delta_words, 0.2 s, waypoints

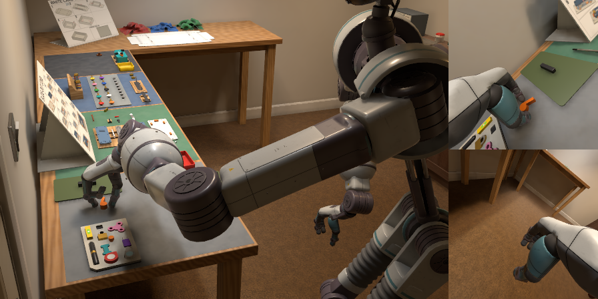R 428 1162 1557, 0 100 1, -42 -1 91, 60, tips 21 18 153, 30 98 155, 6 98 154. L -343 806 1226, 0 100 -1, 100 0 3, 15, tips 21 -33 153, 23 -83 154, 8 -54 93. Base. Camera 1676, 1 45 89, 100 -2 0

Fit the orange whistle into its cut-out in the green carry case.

R left 1 open 1t501500500i500500500m500500500 L tipaway 0 close 1t500499500i499499500m500500500 B500500500
